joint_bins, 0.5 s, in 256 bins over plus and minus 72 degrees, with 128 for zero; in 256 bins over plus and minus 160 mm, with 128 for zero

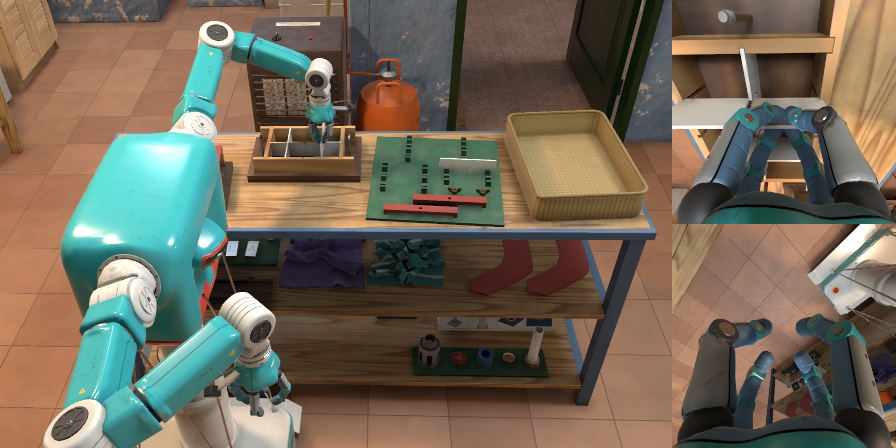R joints 22 97 1 130 109 -100 -43, 298 -402 213, 0 0 -100, 0 100 0, 34, tips 0 -24 123, 24 0 123, 0 24 123, -24 0 123. L joints 53 111 -68 104 -75 71 -38, 333 577 114, -2 2 -100, 70 -71 -2, 3, tips 0 8 123, 8 0 123, 0 -8 122, -8 0 122. Torso joints 417. Base. Camera 508 -1107 1240, -6 75 -65, 100 5 -4

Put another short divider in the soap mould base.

128 128 128 128 128 128 128 70 128 128 128 128 128 128 128 128 128 128 128 128 125 125 126 128 125 123 129 0 128 128 128 128 128 128 128 128 128 128 128 128 128 128 128 128
